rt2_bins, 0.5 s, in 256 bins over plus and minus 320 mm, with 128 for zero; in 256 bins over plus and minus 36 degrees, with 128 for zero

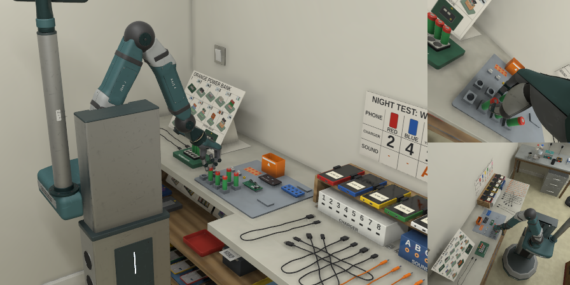R 51 -428 75, 0 0 -100, -6 -100 0, 5, tips 15 32 124, 16 60 125, 6 44 68. Base. Camera -1553 620 960, 77 -51 -38, -55 -83 0

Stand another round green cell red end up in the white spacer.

0 133 127 143 128 128 133 255 128 128 128 128 128 128 128 128 127 128 128 128
